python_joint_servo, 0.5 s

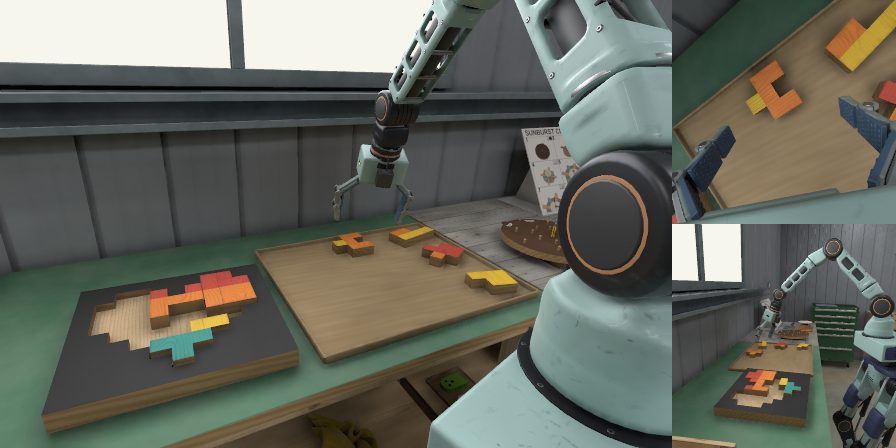R joints 32 39 10 98 -9 24 16, 589 -255 107, 32 -12 -94, -55 -83 -9, 135. Torso joints 414. Camera -15 362 438, 70 -60 -37, -64 -77 3
arm.servo_j([0.566, 0.680, 0.166, 1.702, -0.162, 0.423, 0.281])
arm.gripper.move(0.135)
torso.move(0.414)

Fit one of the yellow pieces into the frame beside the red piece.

arm.servo_j([0.952, 0.895, 0.422, 1.381, -0.239, 0.622, -0.396])
